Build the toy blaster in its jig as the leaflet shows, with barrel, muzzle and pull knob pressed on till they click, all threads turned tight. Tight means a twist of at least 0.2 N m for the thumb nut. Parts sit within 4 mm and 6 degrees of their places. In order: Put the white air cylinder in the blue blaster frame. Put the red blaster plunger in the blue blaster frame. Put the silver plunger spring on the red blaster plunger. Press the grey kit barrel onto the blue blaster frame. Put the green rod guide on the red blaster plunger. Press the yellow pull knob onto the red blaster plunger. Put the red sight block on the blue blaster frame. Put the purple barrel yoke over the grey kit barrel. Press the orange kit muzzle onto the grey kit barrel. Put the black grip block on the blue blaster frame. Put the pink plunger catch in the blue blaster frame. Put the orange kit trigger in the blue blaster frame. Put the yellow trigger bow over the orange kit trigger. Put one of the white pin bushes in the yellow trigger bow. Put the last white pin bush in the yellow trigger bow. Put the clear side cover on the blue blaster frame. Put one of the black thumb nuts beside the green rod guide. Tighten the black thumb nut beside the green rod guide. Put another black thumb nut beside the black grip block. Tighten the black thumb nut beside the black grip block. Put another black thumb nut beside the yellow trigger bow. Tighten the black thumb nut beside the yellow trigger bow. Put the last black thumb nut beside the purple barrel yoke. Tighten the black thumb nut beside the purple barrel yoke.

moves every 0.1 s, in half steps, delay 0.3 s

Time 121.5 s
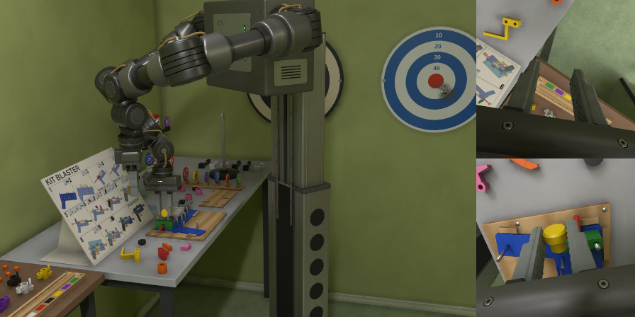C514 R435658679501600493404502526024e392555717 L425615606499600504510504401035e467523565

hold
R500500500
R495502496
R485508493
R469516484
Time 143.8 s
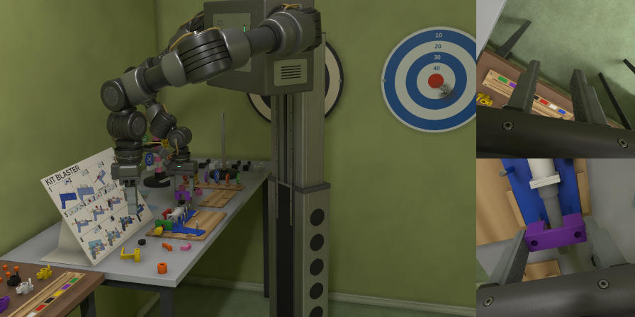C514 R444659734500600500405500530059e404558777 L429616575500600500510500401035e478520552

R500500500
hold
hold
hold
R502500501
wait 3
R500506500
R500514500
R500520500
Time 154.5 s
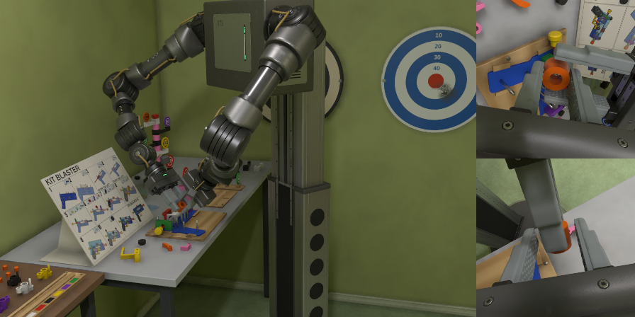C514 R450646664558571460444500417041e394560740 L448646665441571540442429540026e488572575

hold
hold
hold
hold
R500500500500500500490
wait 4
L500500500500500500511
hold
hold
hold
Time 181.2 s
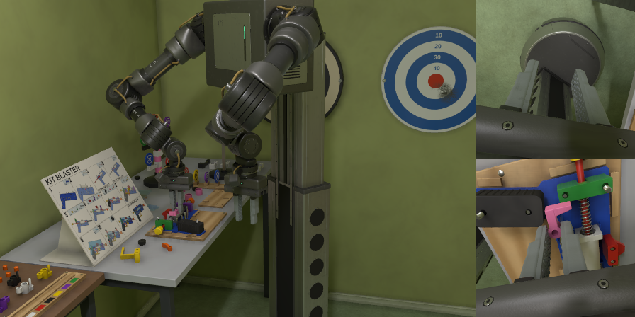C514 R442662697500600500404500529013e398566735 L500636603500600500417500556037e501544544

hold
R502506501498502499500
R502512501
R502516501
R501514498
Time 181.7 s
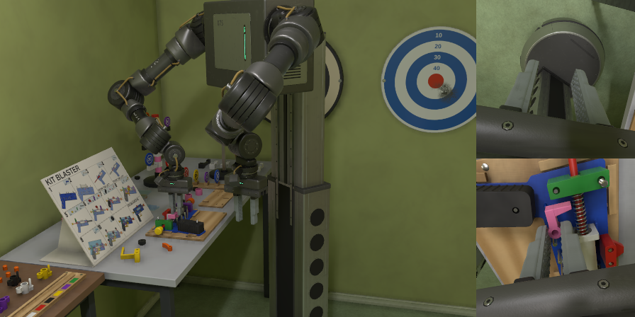C514 R442664698500600500404500529013e398567736 L500636603500600500417500556037e501544544

R500510500
hold
hold
hold
R500510500
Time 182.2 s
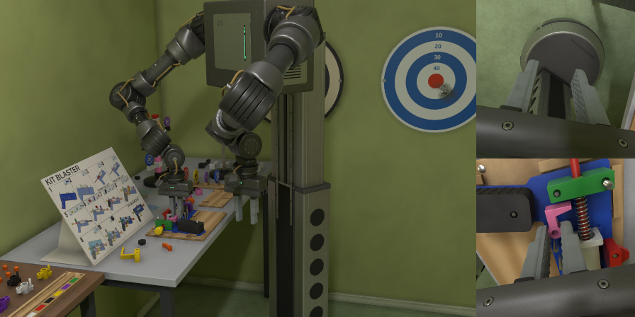C514 R442667698500600500405500530013e400568737 L500636603500600500417500556037e501544544

R500522500
R500528500
R500524500
R500514500
hold
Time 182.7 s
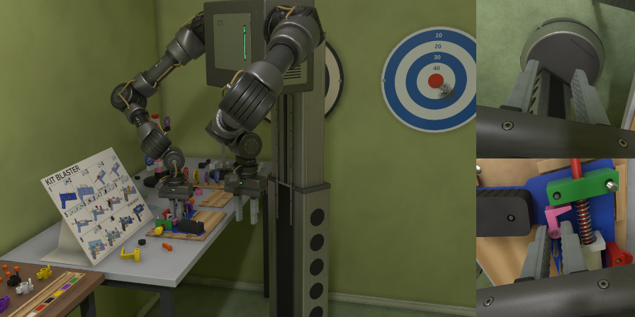C514 R442670698500600500405500530013e400569737 L500636603500600500417500556037e501544544

hold
R500502500500502500510
R500502500500502500504
R500500500500500500500
hold
hold
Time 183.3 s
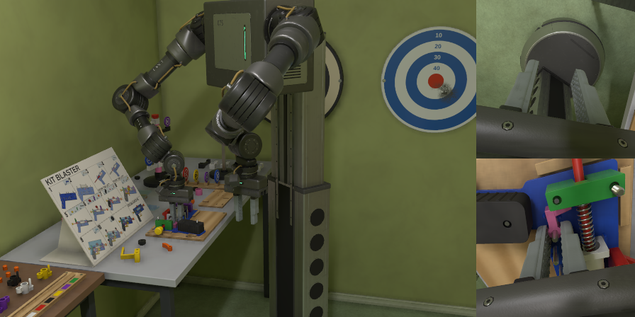C514 R442672698500600500405500530016e402571738 L500636603500600500417500556037e501544544

hold
R500494500
R500484500
R500468500
R500450500e481476492
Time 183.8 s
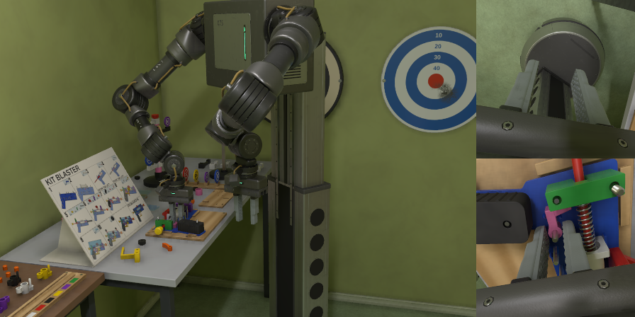C514 R442672698500600500405500530017e401571738 L500636603500600500417500556037e501544544

R500446500e479474487
R500456500
R501474498500494500503
R500488494500484500500
R500498487500466500500
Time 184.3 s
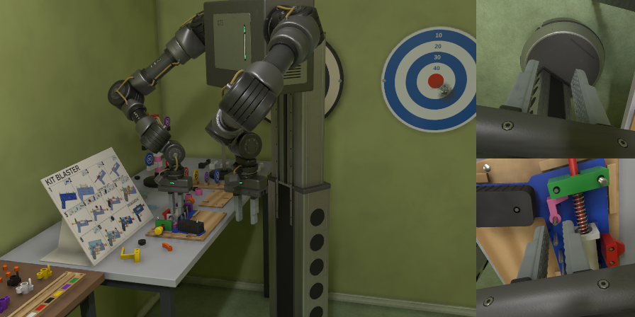C514 R442662698500600499405500530017e398566737 L500636603500600500417500556037e501544544

R498500480502444501500
R497500474502426501500
R497500470500418500500e492482451
R497500470500416500500e492480450
R497498470500414500500e494480450
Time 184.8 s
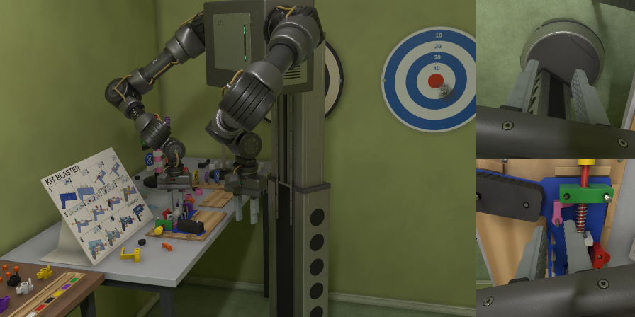C514 R441660694500600500400500493020e396564730 L500636603500600500417500556037e501544544

R499498470500414500500e496482451
R497498470500414500500e496480451
R497500470500414500500e500486458
R497500470500416500500e504496474
R498500472500414500500
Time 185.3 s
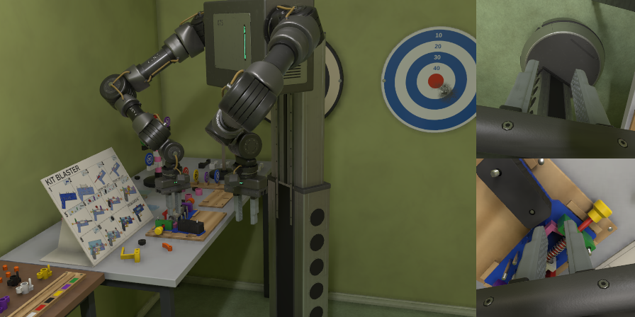C514 R441660687500600500427500432020e395560720 L500636603500600500417500556037e501544545

R496498472500414500500
R497498470500414500500e504494472
R497498468500414500500
R499500470500414500500e506494473
R497500470500414500500e505494476
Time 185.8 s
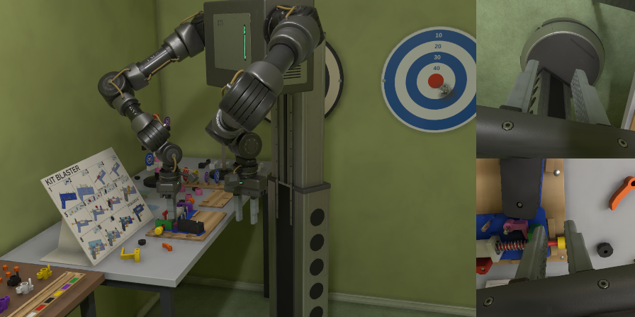C514 R440660679500600500501500400020e396557709 L500636603500600500417500556037e501544544

R497500470498414499500
R497498470498414499500e506492475
R496498472499414502500e508494475
R499500470499414502500
R497500470500414500500e508492475
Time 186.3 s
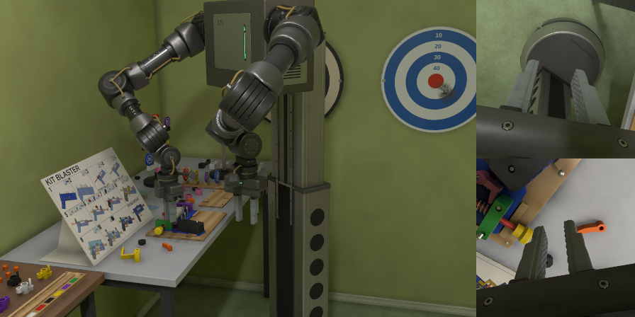C514 R439660671501600500570499429020e397555702 L500636603500600500417500556037e501544544

R497498470500414500500e508492475
R496498472500416500500e508492475
R497498470500416500500e509496478
R496502472500416500500e509496478
R500508473500420500500e511504485
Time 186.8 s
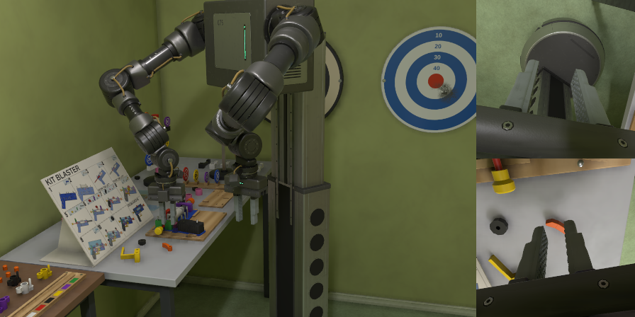C514 R438659663500600500600500497020e400553695 L500636603500600500417500556037e501544544

R498518479500438500500e514510490
R499534489500468500500e516520496
R499534498
R499520502498498499500
hold
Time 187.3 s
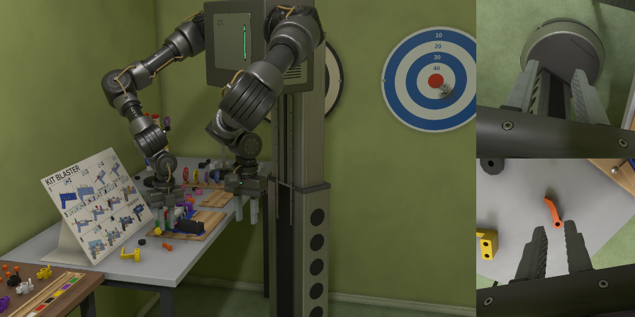C514 R438662658500600500586500551020e402554692 L500636603500600500417500556037e501544544

hold
hold
R501512498
R501526496502500501500e516524503
R501538498e522538511
R500540500e520536510
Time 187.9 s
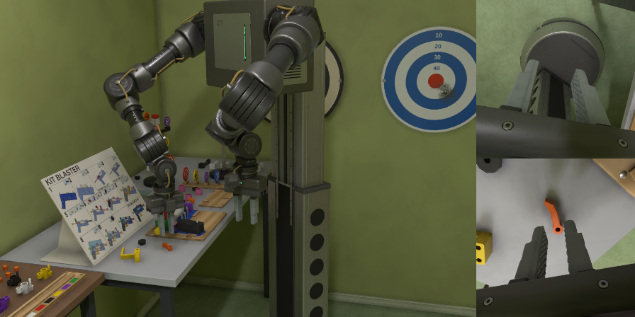C514 R438666658500600499585500553020e404557692 L500636603500600500417500556037e501544544

R499534502
R499526502
R500514500
hold
hold
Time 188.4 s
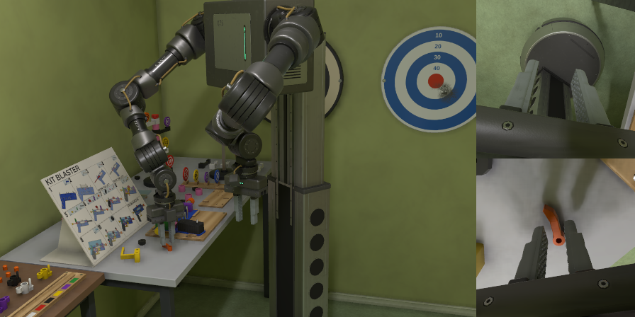C514 R438675657500600501585500553020e409564693 L500636603500600500417500556037e501544544

R500500500499500502486
hold
hold
hold
hold
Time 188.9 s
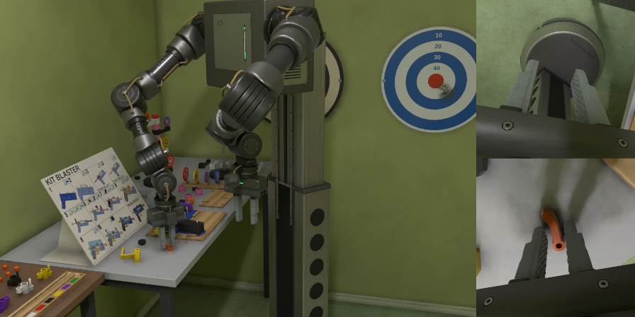C514 R438676657500600500585500553020e409565693 L500636603500600500417500556037e501544544

R500500500500500500497
R500500500500500500497
R500500500500500500497
R500500500500500500497
R500494500500500500497
R500468500500502500497
R500438500500510500497
R499420502500534500497
R499416502500560500497
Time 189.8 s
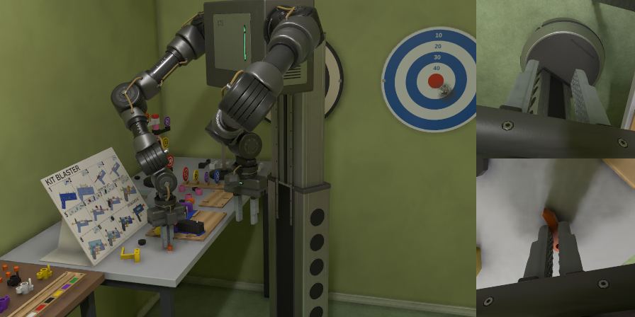C514 R438674657499600500585500553008e408563693 L500636603500600500417500556037e501544544

R500422506501578498497
R503434511501584498497
R506452527500584500497
R511470541500584500497
R514492557500586500497
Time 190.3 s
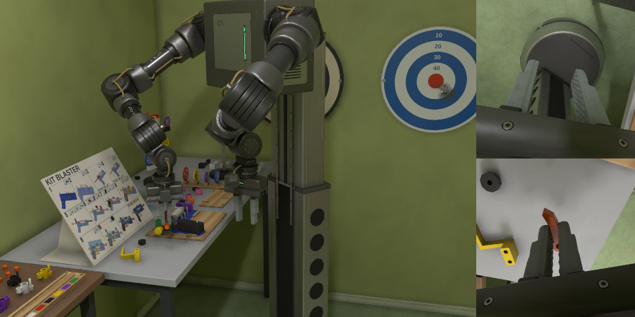C514 R438655658500600500599500512008e401557697 L500636603500600500417500556037e501544544

R517506568500586500497
R519516575500586500497
R518518579501584498497
R518518577501584498497e504526568
R518518577502584501500
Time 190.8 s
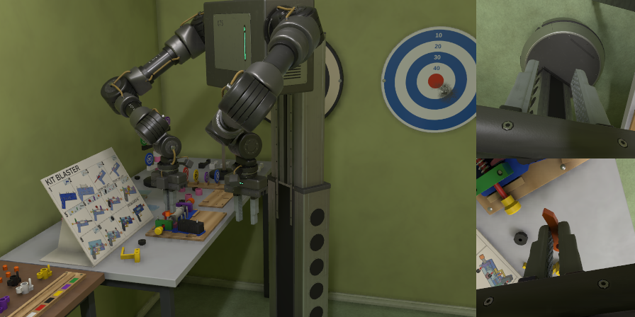C514 R441651673500600499576500435008e399563712 L500636603500600500417500556037e501544544

R519518575502584501500
R520518577500584500497
R518518577500584500500
R518522572500578500500
R512532550500554500500
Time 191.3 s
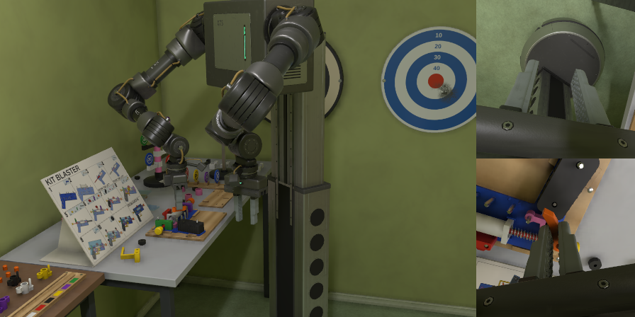C514 R446656692500600500512500401008e401570731 L500636603500600500417500556037e501544544

R507538525500528500500
R502526507500510500500
R499512502500502500497
R499502498498500499497
R500500500498500499497
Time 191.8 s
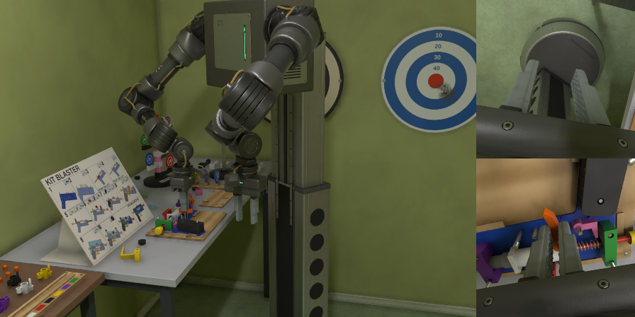C514 R449663703500600500472500404008e405574745 L500636603500600500417500556037e501544544

R502498501500500500500
R502498501500500500497
R501500498500500500497
hold
R500500500
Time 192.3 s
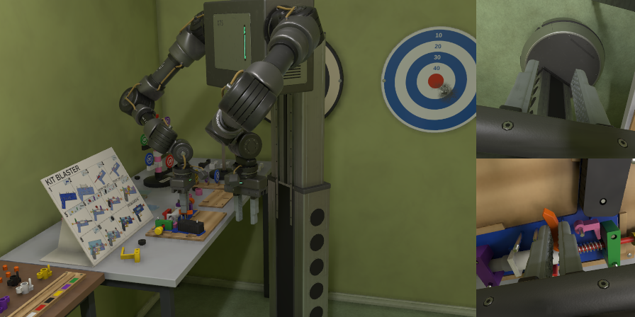C514 R449663703500600500471500404008e406574746 L500636603500600500417500556037e501544544

hold
R502504501
R504508499
R504510499
R502512499
R500512500501502498500
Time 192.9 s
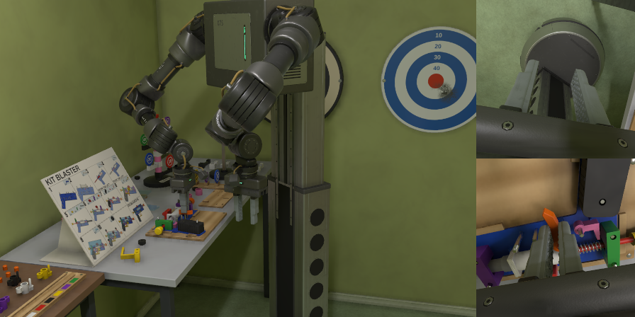C514 R449664703500600500471500404008e406575746 L500636603500600500417500556037e501544544

R500510500
hold
hold
hold
R500510500
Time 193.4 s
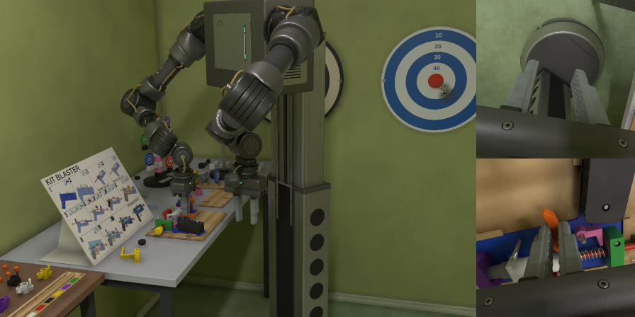C514 R449667703501600500470500405008e407575747 L500636603500600500417500556037e501544544

R500522500
R500528500
R500524500
R500516500
hold
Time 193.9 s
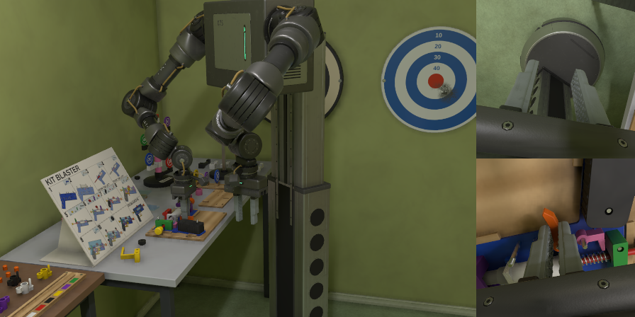C514 R449670702501600500470501405008e408577747 L500636603500600500417500556037e501544544

hold
R500500500
R500500500500500500510
R500500500500500500505
hold
hold
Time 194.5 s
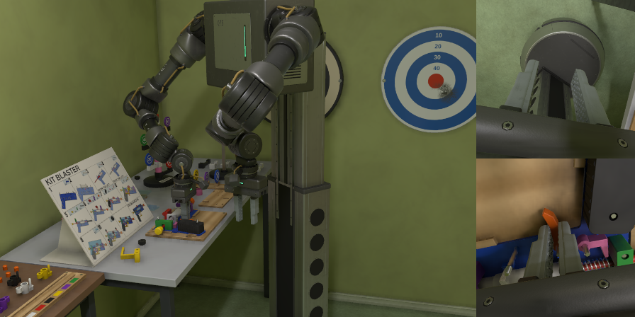C514 R449672703501600500470500405008e409577747 L500636603500600500417500556037e501544544

R500498500
R500488500
R500476500
R500458500e484484491
R500448500
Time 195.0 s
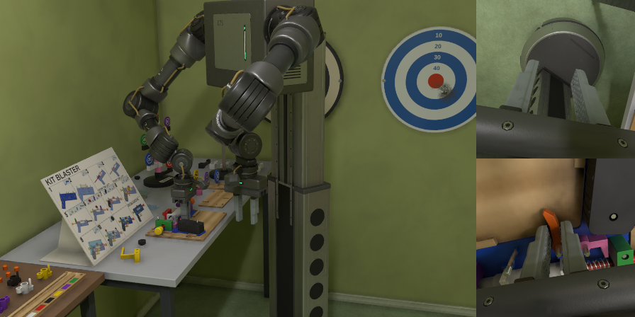C514 R449672703501600500470500405013e408577747 L500636603500600500417500556037e501544544

R500452500
R501468498500500500536
R496484493500510500500
R489494482502524501500
R482500463502544501500
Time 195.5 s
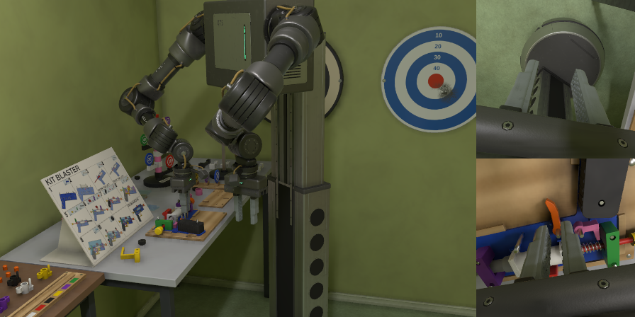C514 R449661703501600500470500405013e405573745 L500636603500600500417500556037e501544544

R475500446500564500500
R469500436500576500500
R466498433502584501500e494496446
R467498431502586501500e488488438
R465498431500586500500e490488443
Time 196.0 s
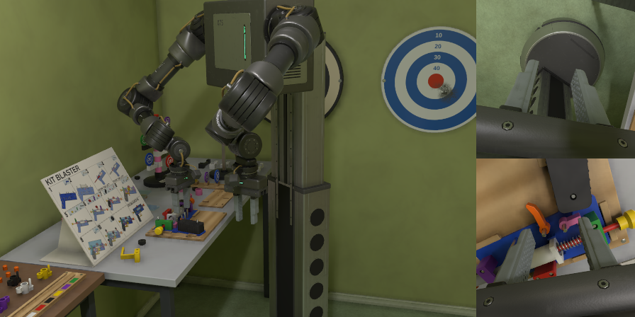C514 R445660694501600500439500421049e405574739 L500636603500600500417500556037e501544544

R465498431500586500500e492486443
R467498431500584500500e497490447
R465498431499584502500e504496451
R468498434500584500500e503492449
R467498431500586500500e504490445
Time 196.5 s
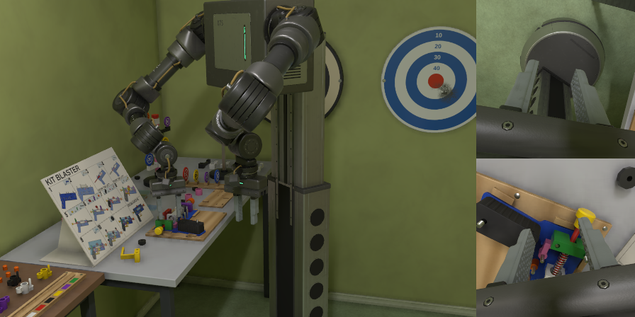C514 R437660678501600500403501477049e403572727 L500636603500600500417500556037e501544544

R465498431500586500500e511494449
R466500433500584500500e518502453
R467498431499584502500
R467498431499584502500
R466498433499582502500
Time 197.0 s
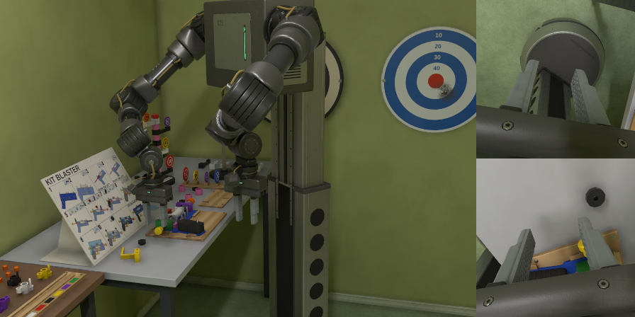C514 R427659659501600500417501556049e406570711 L500636603500600500417500556037e501544544

R467504438500578500500
R471510443500570500500
R482526463499546502500
R493536483499520502500
R498528499
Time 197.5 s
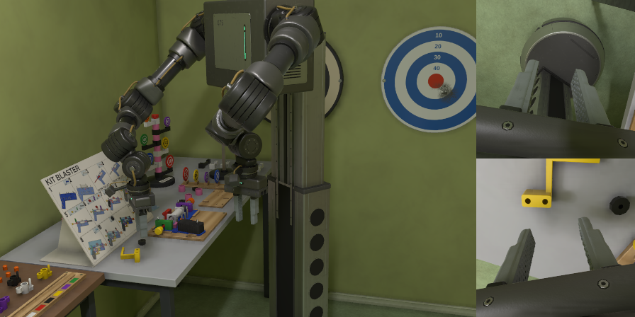C514 R419660642501600500476500597049e412571698 L500636603500600500417500556037e501544545

hold
hold
hold
R498518499
R497536497
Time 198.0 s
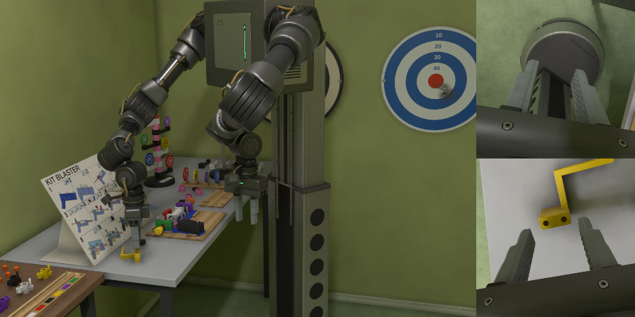C514 R417665638500600500490500599049e416572695 L500636603500600500417500556037e501544544

R498542499
R500536500
R500520500
hold
hold
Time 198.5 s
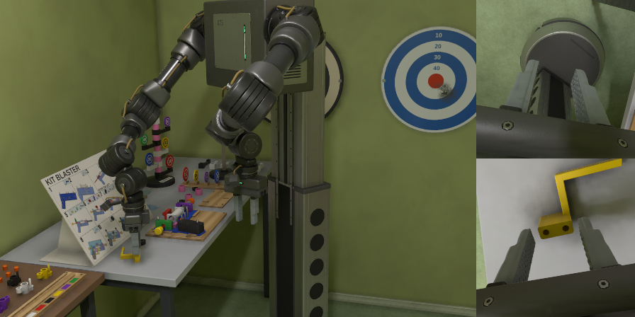C514 R417672638500600500490500599049e419574692 L500636603500600500417500556037e501544544

R500500500499500502481
hold
hold
hold
hold
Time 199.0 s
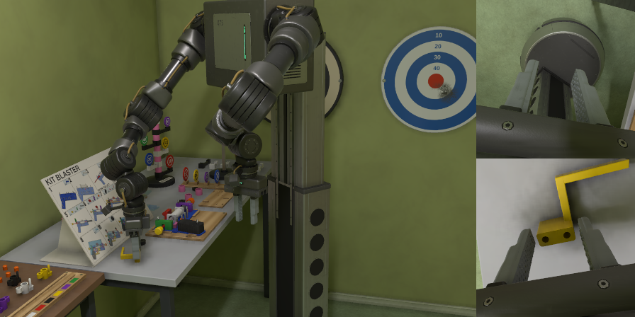C514 R417674638499600500489500599049e420574692 L500636603500600500417500556037e501544544

hold
hold
R500500500500500500490
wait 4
R499466502500496500500
R501434502501490498500
R503420511501466498500
R509430526501438498500
R520456552500422500500
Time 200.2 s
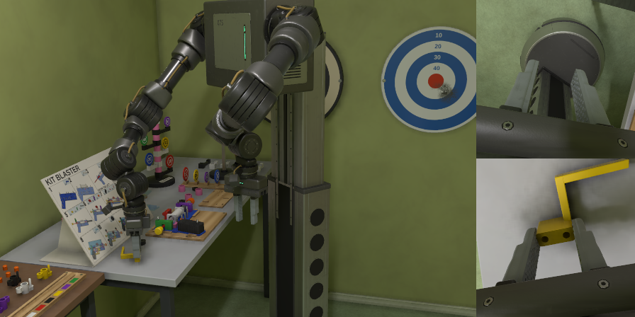C514 R417670638499600500488500599037e417573695 L500636603500600500417500556037e501544544

R530476574500416500500e460492563
R538492589500414500500e455484564
R537494591501414498500e457478558
R537494593502414499500e464482558
R537494591502416499500e474488557
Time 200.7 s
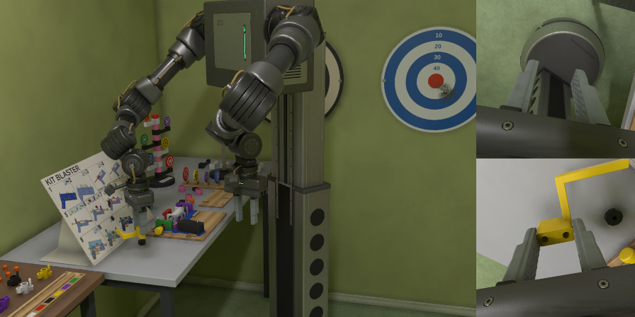C514 R421657649499600499436500577037e406569708 L500636603500600500417500556037e501544544

R538494589500414500500e479490556
R538494589500414500500
R538494589501416498500
R536494588502416499500
R536494588500416500500
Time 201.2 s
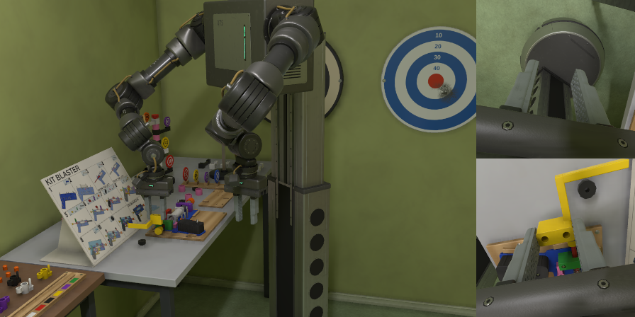C514 R430656672500600499401500511037e399566723 L500636603500600500417500556037e501544544

R536494588500416500500
R536494588500416500500
R536494588500416500500
R536494586500416500500
R534498581500420500500
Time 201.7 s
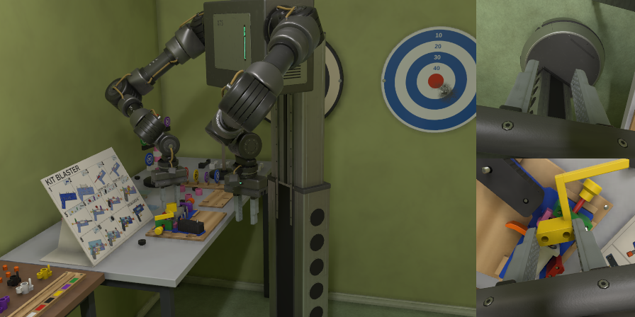C514 R440654695500600500420500440037e397564737 L500636603500600500417500556037e501544544

R523516555500446500500
R512532531500472500500
R503526509500490500500
hold
R499500498
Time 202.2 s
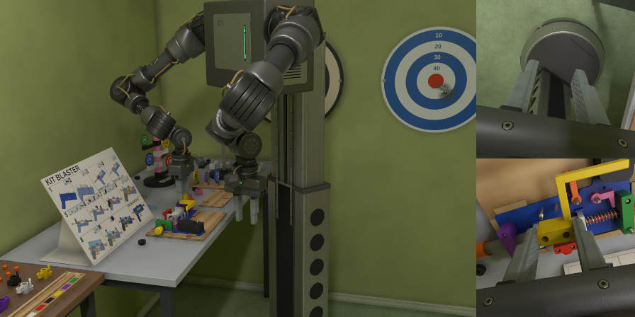C514 R447654713501600500467500406037e398565750 L500636603500600500417500556037e501544544

hold
R500500500
R502502499
R505506497
R505510497
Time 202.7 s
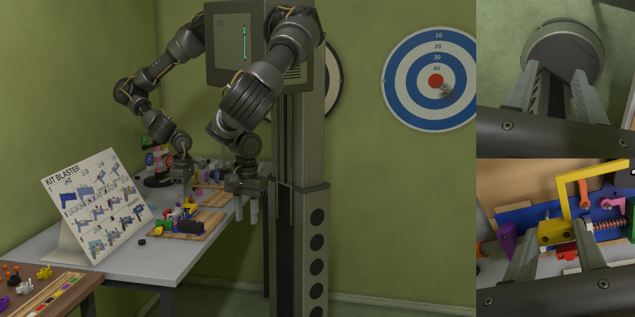C514 R447658714501600500471500404037e400566753 L500636603500600500417500556037e501544544

R502510499
R500510500
R499510502
hold
hold
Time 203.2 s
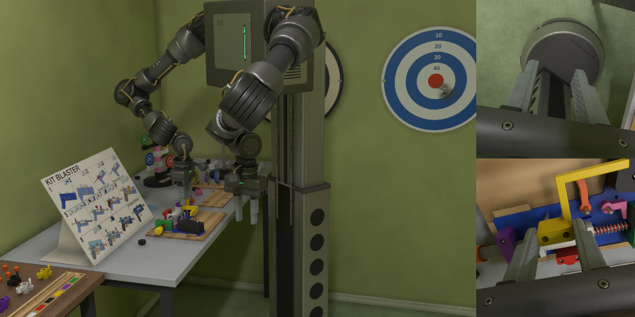C514 R448660714500600500471500404037e401567753 L500636603500600500417500556037e501544544

R501500498
hold
hold
R500506500
R500514500
R499522502
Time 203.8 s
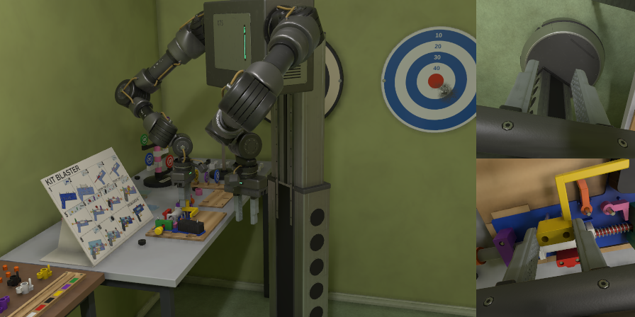C514 R448661714501600500471500404037e401567753 L500636603500600500417500556037e501544544

R500526500
R502528501
R502530501
R500526500
R500520500
